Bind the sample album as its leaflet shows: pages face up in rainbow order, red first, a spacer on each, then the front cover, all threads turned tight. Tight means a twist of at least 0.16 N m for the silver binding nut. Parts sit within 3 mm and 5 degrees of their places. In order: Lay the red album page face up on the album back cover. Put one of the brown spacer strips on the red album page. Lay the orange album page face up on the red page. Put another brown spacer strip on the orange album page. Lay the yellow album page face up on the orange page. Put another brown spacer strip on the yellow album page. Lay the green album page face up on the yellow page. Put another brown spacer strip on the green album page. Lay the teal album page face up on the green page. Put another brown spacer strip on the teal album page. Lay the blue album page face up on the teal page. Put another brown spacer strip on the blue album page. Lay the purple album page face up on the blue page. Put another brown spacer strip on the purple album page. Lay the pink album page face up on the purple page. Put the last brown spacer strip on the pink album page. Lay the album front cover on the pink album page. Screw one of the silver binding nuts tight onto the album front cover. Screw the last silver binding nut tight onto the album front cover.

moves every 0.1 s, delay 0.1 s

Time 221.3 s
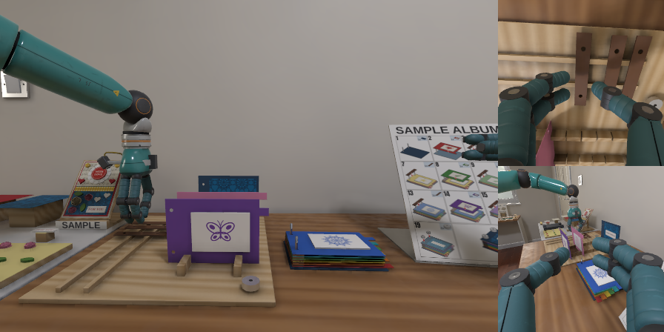C504 R583501331408500539539500592026t500478646i512521647m488521647e595499247 L440539380500600500502500600025t500521645i512479647m488479647e403458318 E536504

L500518501
L500516501
L500511500
hold
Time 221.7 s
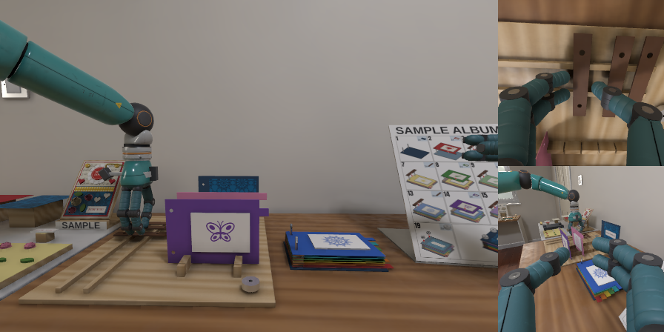C504 R583501331408500539539500592026t500478646i512521647m488521647e595499247 L440546381500600500503500600025t500521645i512479647m488479647e404460320 E536504

hold
hold
hold
hold
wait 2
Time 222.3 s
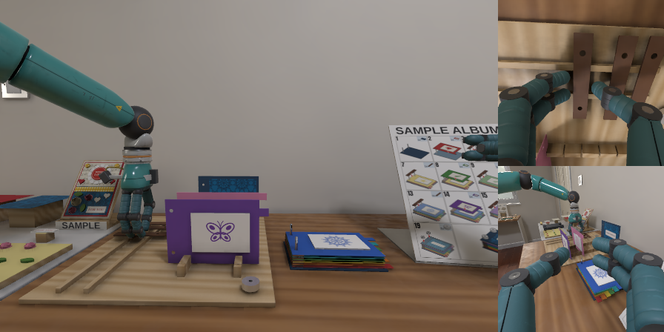C504 R583501331408500539539500592026t500478646i512521647m488521647e595499247 L440547381500600500503500600024t500521645i512479647m488480646e404461320 E536504

Lm500499501
hold
Lt500496500i500505500m500504500
hold
Lt500496500i500505500m500505500
Lt500496500i500505500m500504500
Lt500496500i500505500m500504500
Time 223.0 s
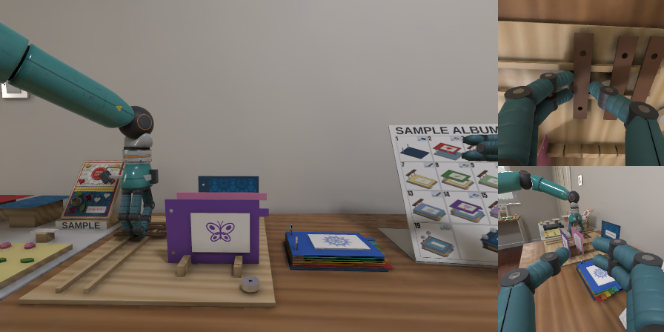C504 R583501331408500539539500592026t500478646i512521647m488521647e595499247 L440547380500600500503500600016t500517645i512484647m488483646e404461320 E536504

Lt500496500i500505500m500504500
Lt500496500i500501500m500504500
Lt500501500m500504500
Lt500498499i500503499m500502500
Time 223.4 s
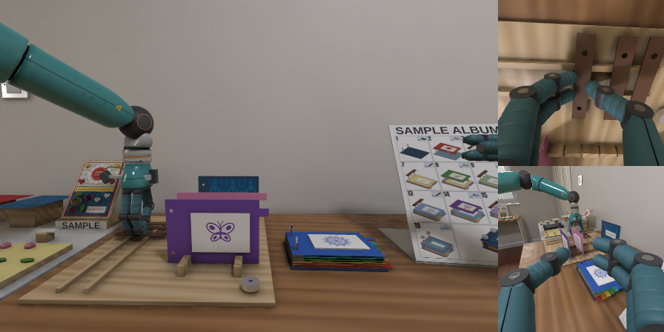C504 R583501331408500539539500592026t500478646i512521647m488521647e595499247 L440547381500600500503500600010t500514646i512487647m488487647e404461320 E536504

Lt500494498i500506498m500503499
Lt500494498
Lm500503498
L500500500t500496499i500504499m500503499
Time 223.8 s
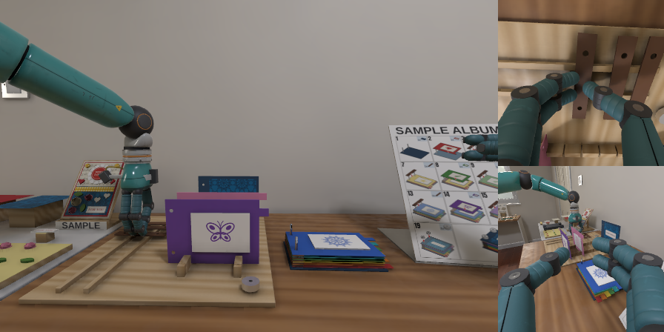C504 R583501331408500539539500592026t500478646i512521647m488521647e595499247 L440547381500600500503500600004t500511644i512490646m488489646e404460320 E536504

Li500504499m500503499
L500499500t500495498i500505498m500503499
L500498500t500494497i500506498m500504499
L500495500t500493497
L500488500500501500500t500492496i500507497m500505498
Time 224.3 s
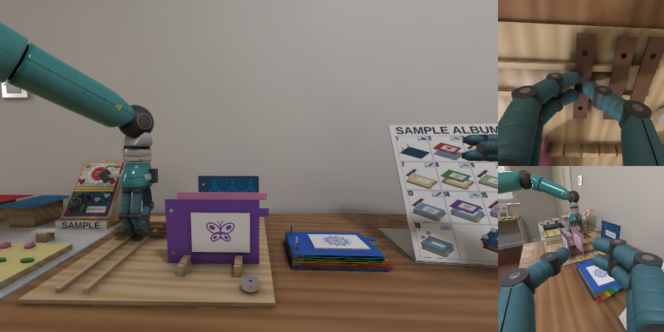C504 R583501331408500539539500592026t500478646i512521647m488521647e595499247 L440546380500600500503500600003t500510644i512490646m488490646e404460320 E536504

L501478500500505500500i500508497m500506498
L503466499500511500500t500491496
L506460498500515500500t500490495i500509496m500507497
L510460498500518500500
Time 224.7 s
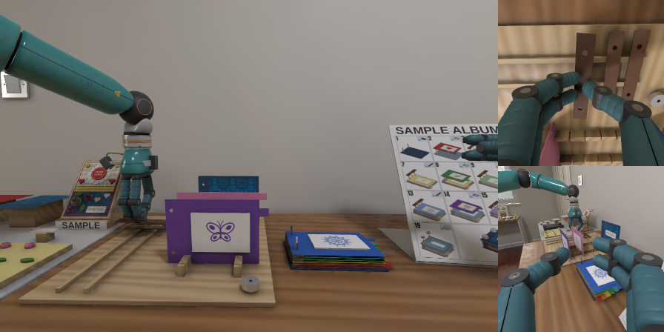C504 R583501331408500539539500592026t500478646i512521647m488521647e595499247 L440537380500600500512500599003t500510644i512490646m488490646e403458318 E536504

L515463497499519500500t500489494i500510495m500508496
L521468495499519500500
L526473494500519500500t500487494i500511495m500509496
L531478493500518500500
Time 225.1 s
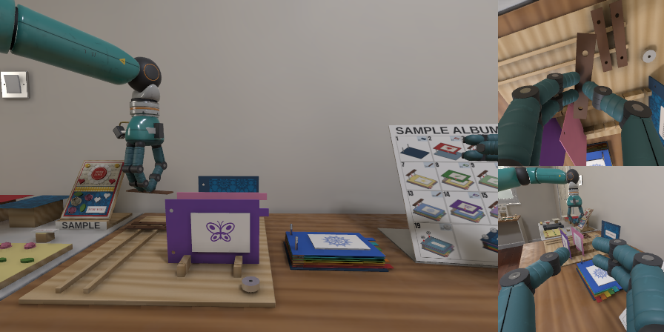C504 R583501331408500539539500592026t500478646i512521647m488521647e595499247 L447520379500600500539500592003t500510644i512491646m488490646e403455318 E536504

L537483493500518500500t500485493i500512495m500510496
L542488492500519501500e520499512
L546492491500519500500t500483492i500514494m500512495e524499514
L549496490500518500500e526501514
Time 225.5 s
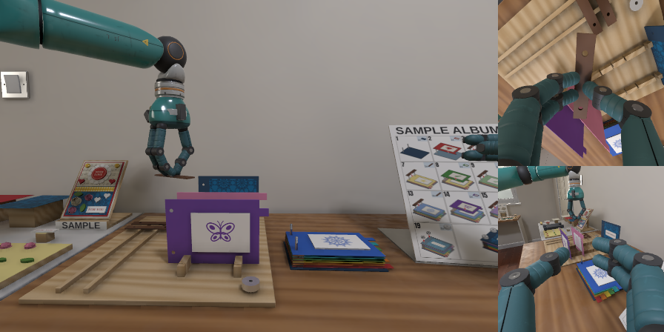C504 R583501331408500539539500592026t500478646i512521647m488521647e595499247 L463512376500600500563500577003t500510644i512490646m488490646e410454322 E536504

L552499489499518500500t500482491i500515493m500513494e531501515
L553500489500519500500
L553501489500519499500
L553502489500518499500
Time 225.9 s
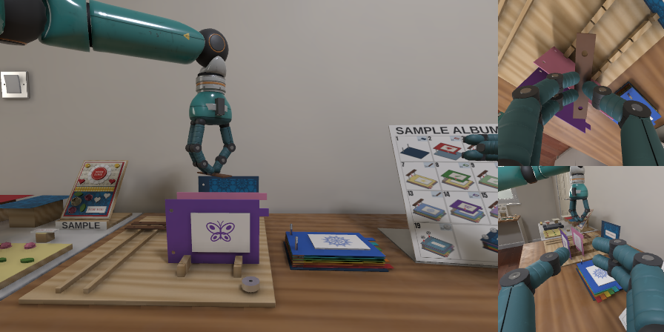C504 R583501331408499539539500592026t500478646i512521647m488521647e595498247 L488511371500600500585500553003t500510645i512490646m488490646e427455330 E536504

L549505490500518500500
L543510491500519500500
L537517492500519500500
L529524494500518500500
